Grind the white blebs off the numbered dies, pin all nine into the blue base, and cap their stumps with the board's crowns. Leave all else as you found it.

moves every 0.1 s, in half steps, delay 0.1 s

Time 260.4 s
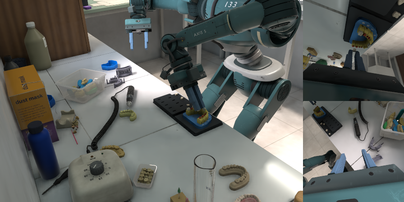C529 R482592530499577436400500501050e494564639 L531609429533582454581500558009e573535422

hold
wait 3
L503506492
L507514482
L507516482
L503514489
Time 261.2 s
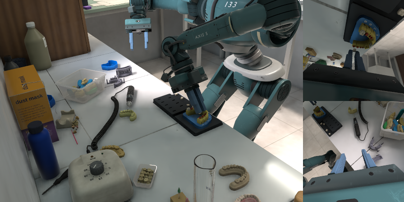C529 R482592530499577436400500501050e494564639 L532611427533582454581500559009e574536421

L501512496
L501512499
L500508500
L500506500
L500506500
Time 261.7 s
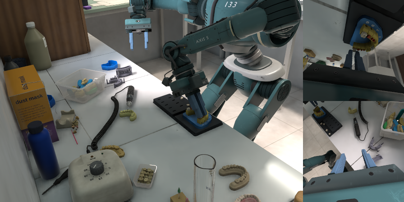C529 R482592530499577436400500501050e494564639 L532614426533582454581500559009e574537420

L500506500
hold
hold
L500502500500500500505
L500498503
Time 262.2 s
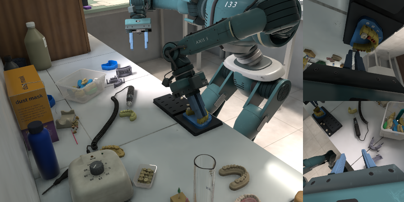C529 R482592530499577436400500501050e494564639 L532614426533582454581500559009e574538420

L500484508
L495470521
L485476551
L477492580e448490536
L476500596e435494545
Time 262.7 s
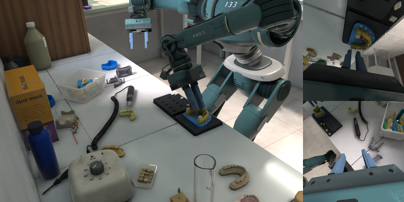C529 R482592530499577436400500501050e494564639 L530610433533582453581501559014e572536422

L474500600e434498550
L474500600e434500555
L474500600
L474500600
L475502599501500499503
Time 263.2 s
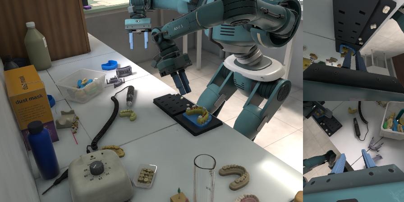C529 R482592530499577436400500501050e494564639 L523610460533582453581501559014e555535436

L475502599
L474502594500502500500e452508571
L479514573e463508560
L486530549
L494538523
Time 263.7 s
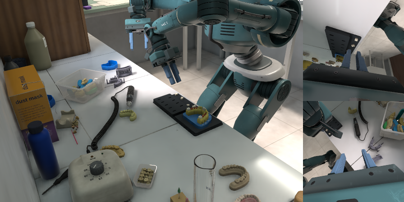C529 R482592531499577436400500501050e494564639 L516612483533582453581500558017e541538453

L498536507
L500522500
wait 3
L500500500
hold
hold
L504510493
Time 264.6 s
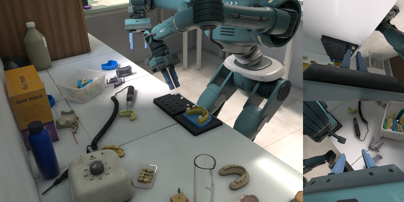C529 R482592530499577436400500501050e494564639 L516618485533582453581500558017e538543456

L507518487500500500497
L507522485
L504520487
L503516492
L503512494
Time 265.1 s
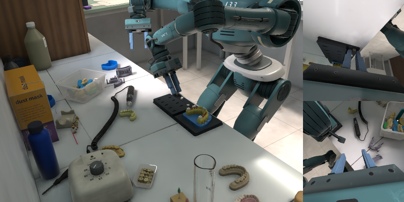C529 R482592530499577436400500501050e494564639 L517622482533582453581500558014e539545454

L503508497
hold
L501504499500500500494
hold
hold
hold
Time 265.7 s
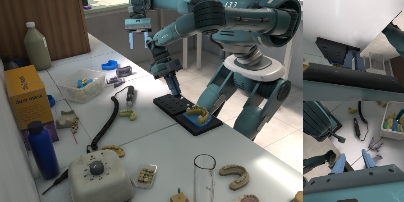C529 R482592530499577436400500501050e494564639 L517623481533582453581501558009e539545453

hold
L501504499501500499497
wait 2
L501490499500500500500
L501472499
L500454500
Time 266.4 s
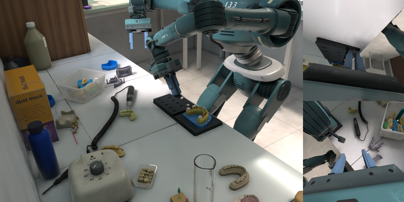C529 R482592530499577436400500501050e494564639 L518623481533582453581500558009e539545453

L500446497500498500500e511464497
L505450482500484500500
L508460465500466500500
L510480444500448500500
L513494430500436500500
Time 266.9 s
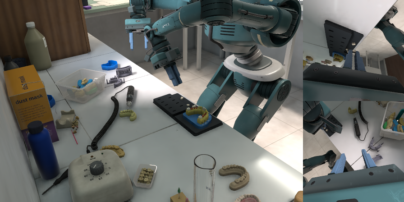C529 R482592530499577436400500501050e494564639 L519611478538582458574500567009e543538449

L514500425500430500500
L514500425499430499500e543508444
L511500425499430499500e543506450
L508500428500432500500e546510450
L508502428500434500500e546514453
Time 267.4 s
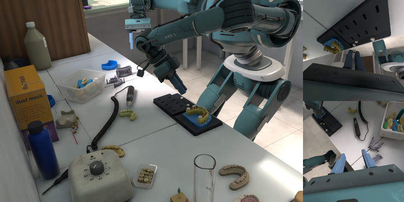C529 R482592530499577436400500501050e494564639 L522610458556582488521500598009e554540433

L508502434500438500500e545510460
L504500449500450500500
L502500465499466501500
L500500483500484500500
L500500494
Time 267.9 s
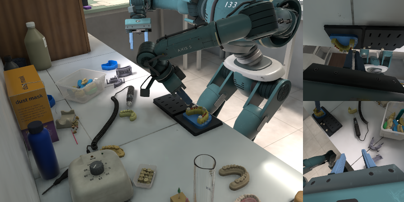C529 R482592530499577436400500501050e494564639 L524610443555582517471500596009e565543424

hold
hold
hold
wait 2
L508504500
L517510500500498500500
